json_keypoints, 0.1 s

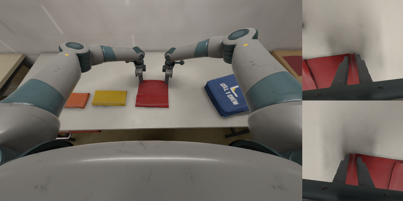R 678 -127 836, 0 1 -100, -100 6 0, 22. L 688 83 835, 0 0 -100, 100 -6 0, 21. Base. Head 0 62. Camera 120 0 1546, 47 0 -88, 0 -100 0
{"right": {"points": [678.3, -127.9, 955.7, 699.0, -128.5, 835.6, 656.9, -126.0, 835.8]}, "left": {"points": [688.6, 83.2, 955.2, 708.9, 81.4, 835.2, 667.7, 83.9, 835.3]}, "base": [0.0, 0.0, 0.000], "head": [0.000, 1.082]}

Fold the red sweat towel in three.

{"right": {"points": [678.7, -128.1, 952.5, 696.7, -128.5, 832.4, 659.6, -126.3, 832.6]}, "left": {"points": [687.9, 84.0, 952.1, 707.1, 82.3, 832.2, 669.8, 84.6, 832.0]}, "base": [0.1, 0.2, 0.000]}
